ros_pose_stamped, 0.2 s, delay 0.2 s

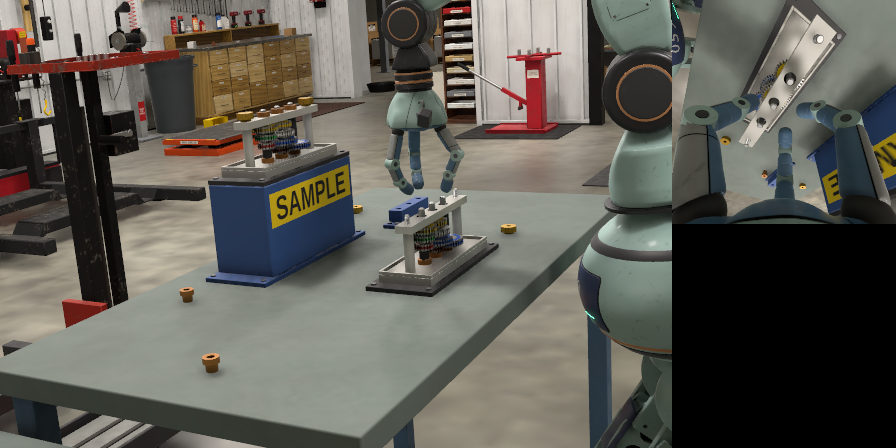R 305 -62 141, -1 1 -100, 94 -35 -2, 42, tips 0 -40 146, 19 14 145, -20 14 145. Base. Camera 262 1411 438, 12 -96 -23, -99 -11 -8
pose: {position: {x: 0.3055, y: -0.0624, z: 0.1413}, orientation: {x: -0.822, y: -0.569, z: 0.003, w: 0.008}}
gripper: {position: 0.0424}
thumb: {thumb_x: 0.0000, thumb_y: -0.0396, thumb_z: 0.1461}
index: {index_x: 0.0187, index_y: 0.0142, index_z: 0.1454}
middle: {middle_x: -0.0202, middle_y: 0.0137, middle_z: 0.1447}
base: {forward: 0.0000, left: 0.0000, turn_left: 0.000}

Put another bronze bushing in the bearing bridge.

pose: {position: {x: 0.3541, y: 0.0117, z: 0.1516}, orientation: {x: -0.778, y: -0.628, z: 0.006, w: 0.010}}
gripper: {position: 0.0510}
thumb: {thumb_x: 0.0000, thumb_y: -0.0336, thumb_z: 0.1461}
index: {index_x: 0.0287, index_y: 0.0172, index_z: 0.1464}
middle: {middle_x: -0.0294, middle_y: 0.0164, middle_z: 0.1465}
base: {forward: 0.0000, left: -0.0001, turn_left: 0.000}
